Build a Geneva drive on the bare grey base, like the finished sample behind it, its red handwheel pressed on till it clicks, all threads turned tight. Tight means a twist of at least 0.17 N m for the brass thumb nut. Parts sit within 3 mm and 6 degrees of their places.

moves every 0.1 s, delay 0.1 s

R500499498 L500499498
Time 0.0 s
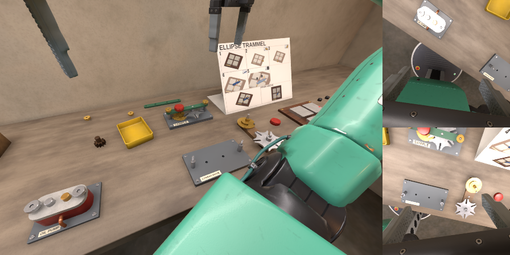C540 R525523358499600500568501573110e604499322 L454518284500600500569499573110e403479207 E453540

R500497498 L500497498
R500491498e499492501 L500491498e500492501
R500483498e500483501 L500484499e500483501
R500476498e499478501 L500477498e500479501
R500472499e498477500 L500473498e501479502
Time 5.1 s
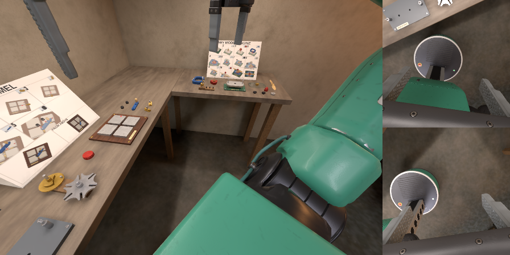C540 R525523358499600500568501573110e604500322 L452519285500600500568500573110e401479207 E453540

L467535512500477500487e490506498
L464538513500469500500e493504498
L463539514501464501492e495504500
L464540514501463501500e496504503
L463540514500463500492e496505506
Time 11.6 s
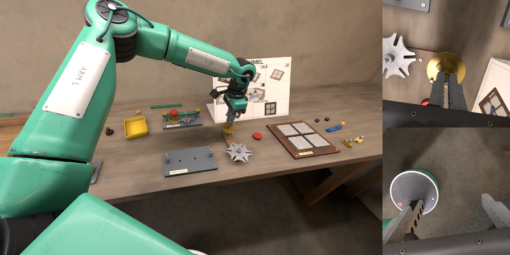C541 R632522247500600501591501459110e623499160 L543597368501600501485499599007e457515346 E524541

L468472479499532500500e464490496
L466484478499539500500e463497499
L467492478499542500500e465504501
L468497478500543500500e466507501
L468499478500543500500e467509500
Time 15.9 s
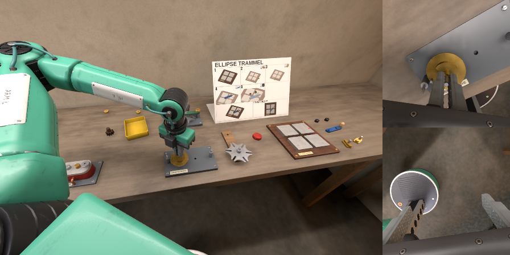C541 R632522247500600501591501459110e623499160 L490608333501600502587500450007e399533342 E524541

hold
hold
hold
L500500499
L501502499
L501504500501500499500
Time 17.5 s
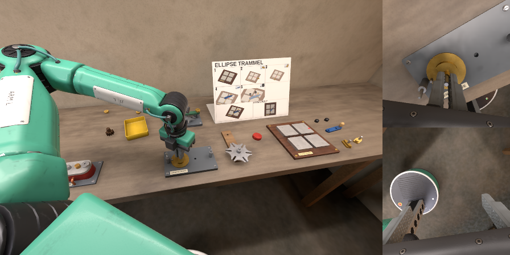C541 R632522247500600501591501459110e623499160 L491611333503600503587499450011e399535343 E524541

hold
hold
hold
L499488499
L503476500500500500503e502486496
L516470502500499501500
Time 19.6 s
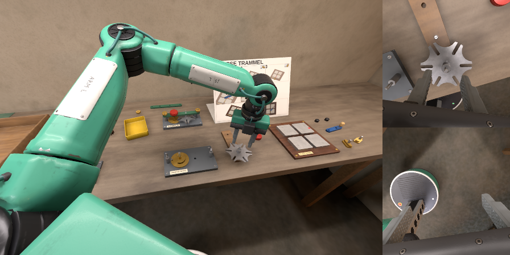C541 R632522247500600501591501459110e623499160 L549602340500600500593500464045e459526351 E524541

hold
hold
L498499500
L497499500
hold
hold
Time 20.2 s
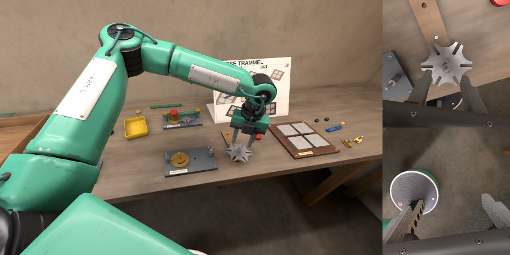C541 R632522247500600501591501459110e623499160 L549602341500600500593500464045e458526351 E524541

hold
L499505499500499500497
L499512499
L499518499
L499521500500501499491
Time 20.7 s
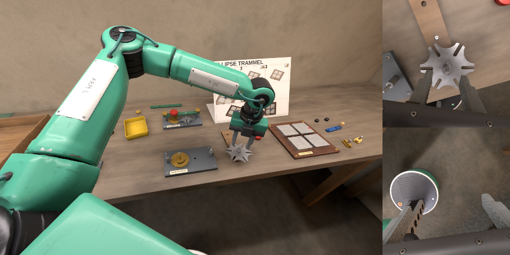C541 R632522247500600501591501459110e623499160 L549606341500600500594500465042e459527351 E524541

L499518500
L499513499
L499506499
hold
hold
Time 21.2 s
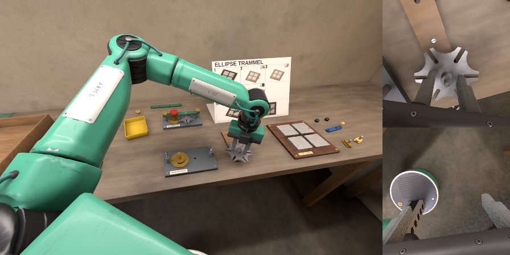C541 R632522247500600501591501459110e623499160 L549613341501600500593499464033e460532353 E524541

L499499500500500500466
hold
L499499499
hold
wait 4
L499499499
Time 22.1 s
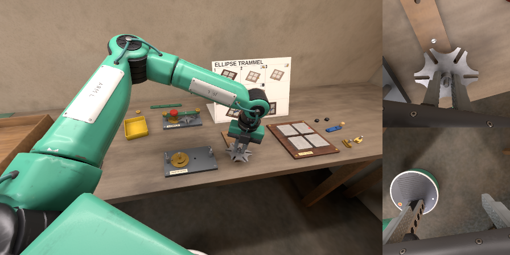C541 R632522247500600501591501459110e623499160 L549613340500600500593500464017e460531352 E524541

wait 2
L499489499
L498477499e497487496
L496463499
L491454498
L477457497500502500500
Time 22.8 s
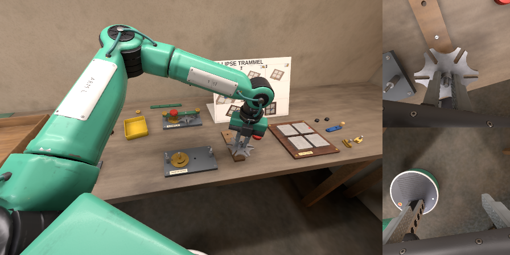C541 R632522247500600501591501459110e623499160 L548602340501600500593499464017e458526351 E524541

L462466496500505500500
L451480495500507500500e453491497
L447490493500507500500e450496496
L446497492500507501500e450502496
L446502493500508501500e450507494
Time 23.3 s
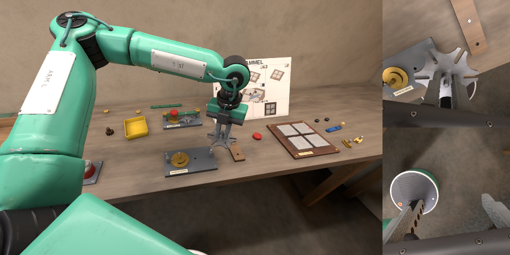C541 R632522247500600501591501459110e623499160 L525590338501600500589499455017e436520349 E524541

L452511494500508500500e455511494
L461520495499506500500
L477523496
L490520498500501501500
L497510499
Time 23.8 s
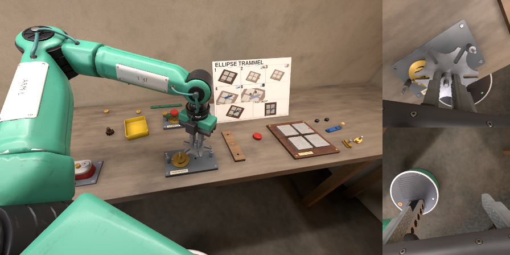C541 R632522247500600501591501459110e623499160 L506599335500600499584499446017e415526347 E524541

L500502499
hold
hold
L499506499
L499515499
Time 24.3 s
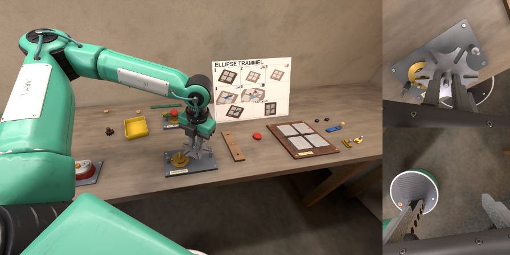C541 R632522247500600501591501459110e623499160 L506601336500600500584500446017e415528347 E524541

L499520499e504507504
L499520499e505507504
L499515499e504507503
L499510499e503505502
L500507499
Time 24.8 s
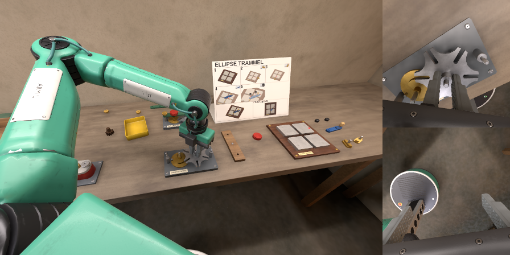C541 R632522247500600501591501459110e623499160 L506611336500600500584500446017e417531349 E524541

L500505499
L500502499
hold
hold
L500500499500500500513
hold
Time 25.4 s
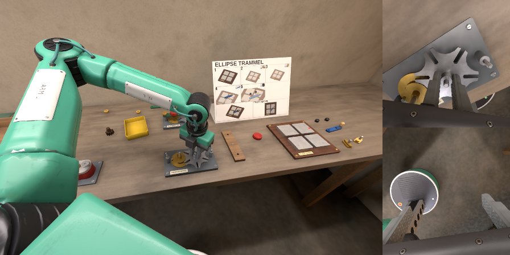C541 R632522247500600501591501459110e623499160 L506613336499600500584500446017e418533350 E524541

hold
hold
hold
hold
L499487500
L497474503500499499500
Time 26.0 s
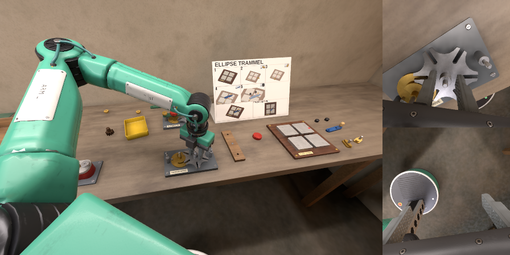C541 R632522247500600501591501459110e623499160 L506613335499600500584500446030e418533350 E524541

L492466515500495499500
L486465529500489500503e480489489
L482475541500477500500e480493490
L478488548500465500500e481500492
L477496551500459501500e483503494
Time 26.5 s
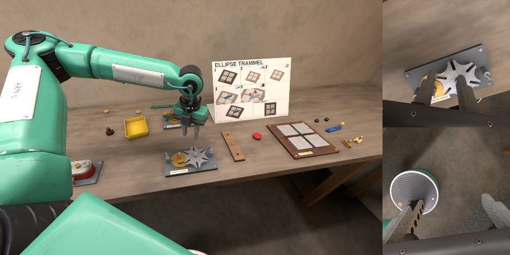C541 R632522247500600501591501459110e623499160 L500598350500600500595500470033e409528346 E524541

L477499551500457501505e489504496
L477500550501457500500e492503497
L477500551501457500503e495503499
L477500551501456501500e500502501
L478501550501457501500e503502502
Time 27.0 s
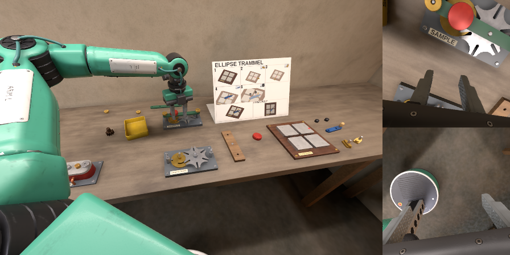C541 R632522247500600501591501459110e623499160 L488597379501600499587500550041e402530343 E524541

L478500550501458501500e507502504
L478500550501457501505e510501505
L478500551501457500500e513502507
L478500551501458500500e517503509
L477501552501464501500
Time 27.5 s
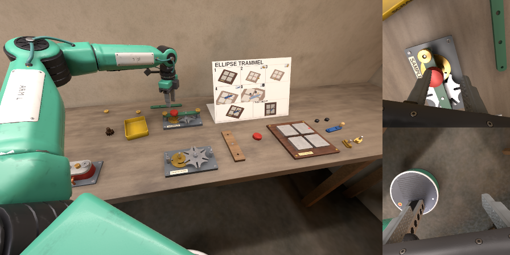C541 R632522247500600501591501459110e623499160 L476597407501600499522501598046e406531345 E524541

L477503552501472501500
L480512547501484501500
L484522539
L490526524
L496524509
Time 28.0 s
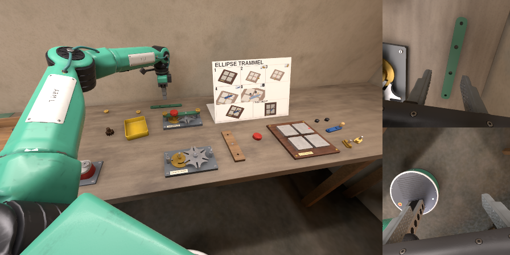C541 R632522247500600501591501459110e623499160 L465605432500600499486501599046e418538351 E524541

L500513501
hold
L501500499
L500500499
hold
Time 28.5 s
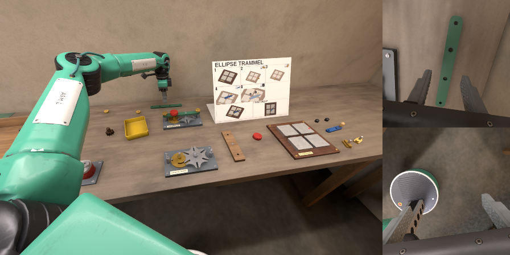C541 R632522247500600501591501459110e623499160 L465610434500600499487501599046e420542353 E524541

hold
L500505500
L500512500500500500494
L501519500
L501522500
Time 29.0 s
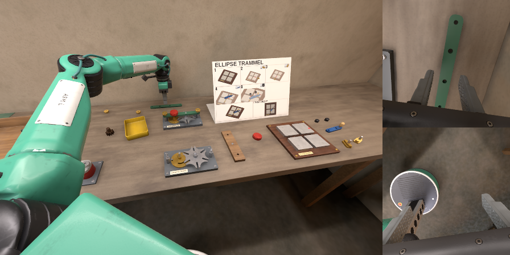C541 R632522247500600501591501459110e623499160 L465614434500600499487501599040e421543353 E524541

L500519499501500500500
L499513499
L499507499
L499501499500500500497
hold
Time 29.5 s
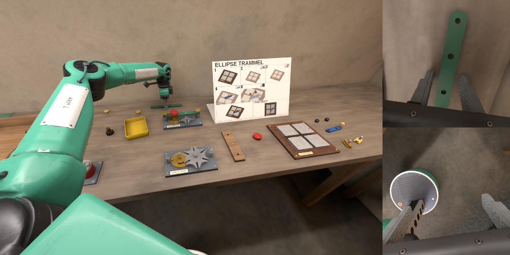C541 R632522247500600501591501459110e623499160 L465621434500600500487500599040e421547354 E524541

L500500499500500500463
hold
hold
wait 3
L500488499e504494500
L500475498e503487499
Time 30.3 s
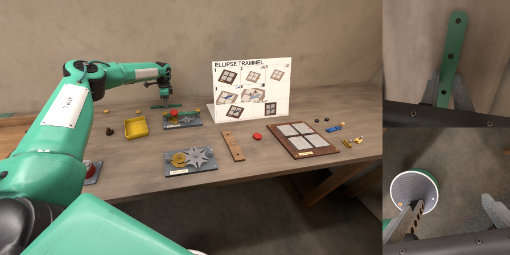C541 R632522247500600501591501459110e623499160 L465621434500600500487500599021e421547354 E524541

L501459494
L504451487
L509456472
L515468458
L518482449499499500500
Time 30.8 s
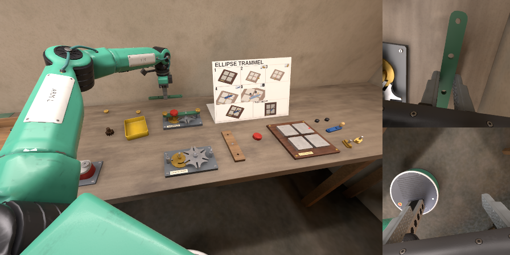C541 R632522247500600501591501459110e623499160 L467602428500600500487500599021e416536350 E524541

L519492445e479486487
L520498444e481492489
L520499444e482502492
L520499443500499499500
L520499444
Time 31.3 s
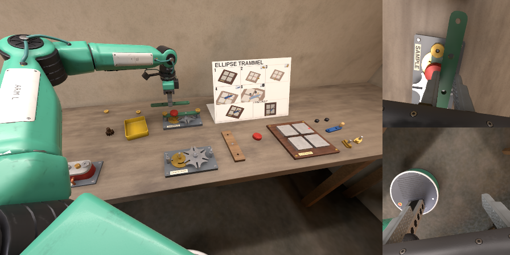C541 R632522247500600501591501459110e623499160 L478597399500600500487500599021e403530343 E524541

L520499444499499500500
L520500443
L520500444e503493499
L521499444e506488499
L521499443500499499500
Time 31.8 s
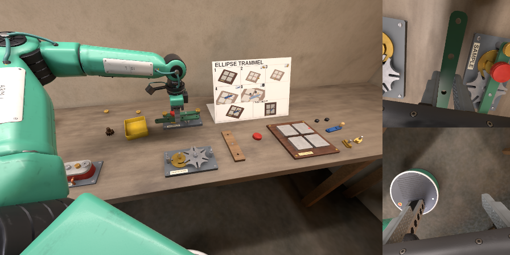C541 R632522247500600501591501459110e623499160 L488597368500600500485500599021e400528341 E524541

L520500443
L519502445499499500500
L517504451e522489505
L512511467e518495506
L506516482e512501506
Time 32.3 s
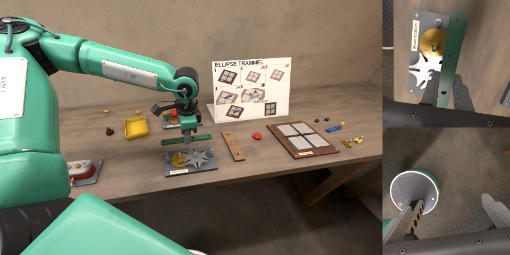C541 R632522247500600501591501459110e623499160 L499598339500600500484499599021e408521342 E524541

L502512493
hold
L499499499
hold
hold
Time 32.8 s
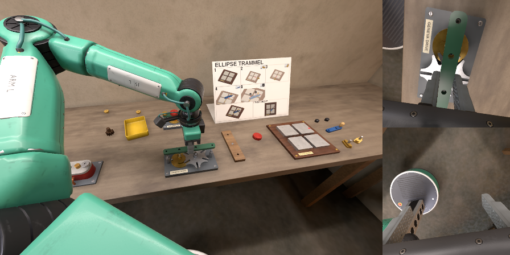C541 R632522247500600501591501459110e623499160 L501603334500600500484500599021e412521343 E524541

L500501500
L500504501
L499505500
L499505500
L499505500
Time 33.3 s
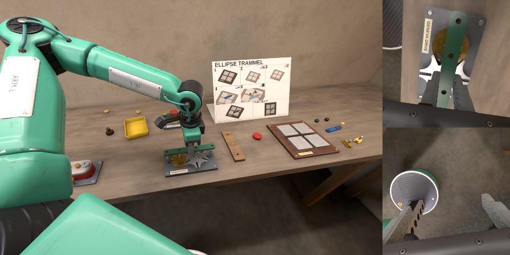C541 R632522247500600501591501459110e623499160 L501604335500600500484500599021e412522344 E524541

L499505500
L499504499501500499500
L499505499
L499505499
L499505499
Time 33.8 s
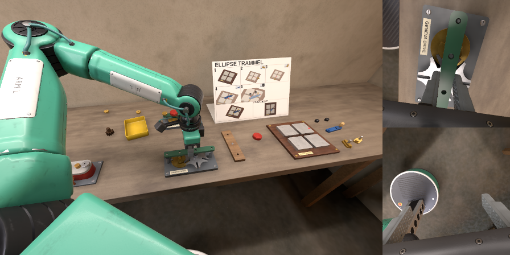C541 R632522247500600501591501459110e623499160 L501607335501600500484500599021e412524345 E524541

L500505499
L500505499
L499504499
L499502499
L499500499500500500500
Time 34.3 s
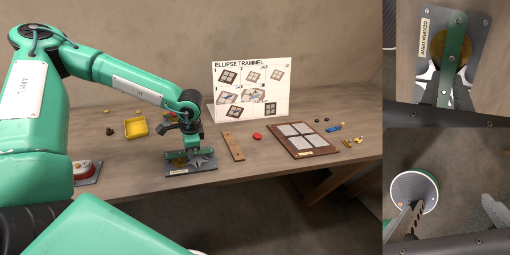C541 R632522247500600501591501459110e623499160 L501610335501600500484500599021e413525346 E524541

hold
hold
L500500500500500500513
hold
hold
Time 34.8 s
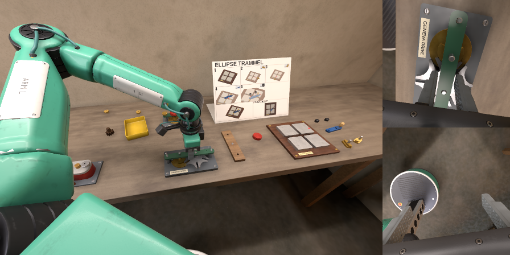C541 R632522247500600501591501459110e623499160 L501611335500600500484500599034e413525346 E524541

L499499499
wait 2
L499497500
L498487500
L495476502500499500500
L483471511500494500500e476493487
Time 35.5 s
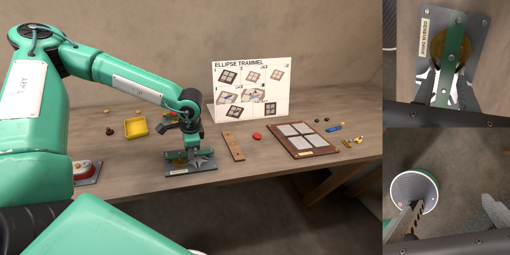C541 R632522247500600501591501459110e623499160 L500608335500600500484500599034e412524345 E524541

L470471521500487500503e463497481
L459481528500475500500e456505479
L454493531500465500500e456512479
L453499532500459500500e458524482
L453500532500457501500e462528483
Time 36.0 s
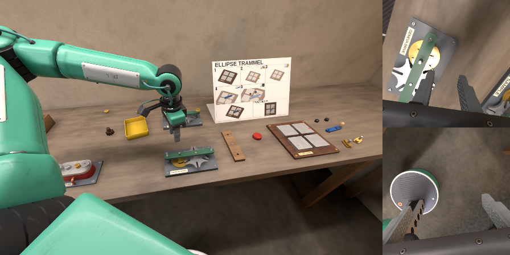C541 R632522247500600501591501459110e623499160 L484597347501600500450500587037e393525335 E524541

L454500531501457501500
L454500531501457501504e471525482
L454500531500457501500e474525483
L454500532500456501500e479519484
L454500532501456501500e484515486
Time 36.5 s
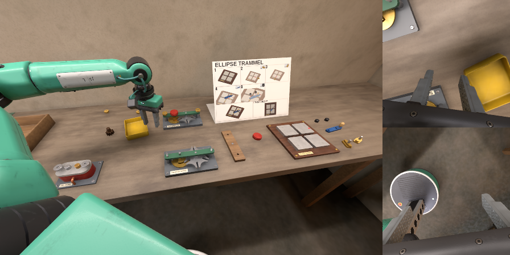C541 R632522247500600501591501459110e623499160 L459597365501600500403501522041e374540325 E524541

L454500532501456501503e488510488
L455500531500457501500
L455499532501457501500
L454500532501457502500
L454500532500457501504
